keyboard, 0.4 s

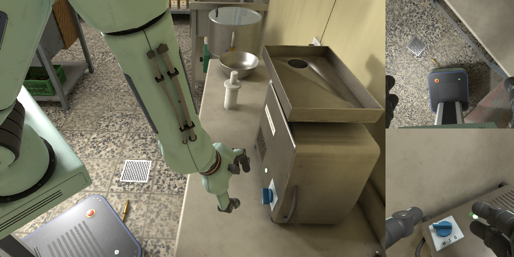R 123 550 384, 49 82 29, 21 -43 88, 70, tips 0 -51 177, 15 42 178, -15 42 178. L -149 239 771, 0 100 0, 68 0 -73, 152, tips 0 92 177, 15 -91 178, -15 -91 178. Camera 669, 0 68 73, 100 -1 0

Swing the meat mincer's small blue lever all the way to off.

R> d9 f12 s4 i10 e12 l6 x16 thumb 0 6 0 index 0 -3 0 middle 0 -3 0
